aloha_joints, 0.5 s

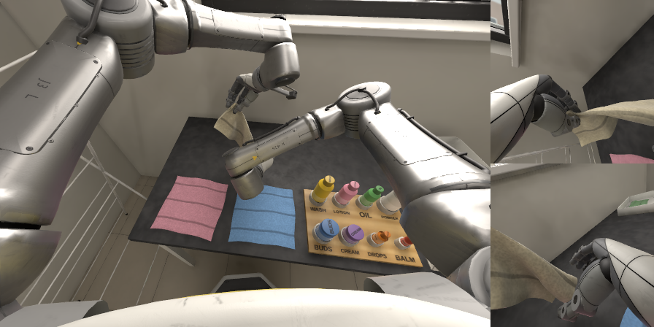R joints 77 29 -98 112 -161 107 14, 603 -69 156, 78 29 -55, 35 -94 0, 82, tips 11 2 134, 25 100 135, 6 100 135, -11 101 131. L joints 106 16 -95 66 -111 97 -114, 669 -8 311, -9 57 -82, -99 -16 0, 2, tips 18 -45 133, 26 -62 136, 6 -63 136, -11 -56 132. Torso joints 801. Base. Head -4 52. Camera 132 -6 692, 61 -4 -79, -7 -100 0
[1.851, 0.284, -1.660, 1.151, -1.941, 1.686, -1.994, 0.01, 0.018, -0.045, 0.133, 0.026, -0.062, 0.136, 0.006, -0.063, 0.136, -0.011, -0.056, 0.132, 1.349, 0.507, -1.703, 1.948, -2.806, 1.876, 0.239, 0.79, 0.011, 0.002, 0.134, 0.025, 0.100, 0.135, 0.006, 0.100, 0.135, -0.011, 0.101, 0.131, 0.801, 0.000, 0.000, 0.000, -0.069, 0.908]

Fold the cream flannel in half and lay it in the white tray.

[1.851, 0.284, -1.660, 1.152, -1.942, 1.687, -1.992, 0.00, 0.019, -0.057, 0.128, 0.023, -0.051, 0.132, 0.006, -0.058, 0.133, -0.011, -0.056, 0.132, 1.447, 0.454, -1.811, 1.788, -2.716, 1.713, 0.300, 0.76, 0.011, 0.004, 0.134, 0.025, 0.098, 0.136, 0.006, 0.098, 0.135, -0.011, 0.100, 0.131, 0.801, 0.000, 0.000, 0.000, -0.069, 0.908]
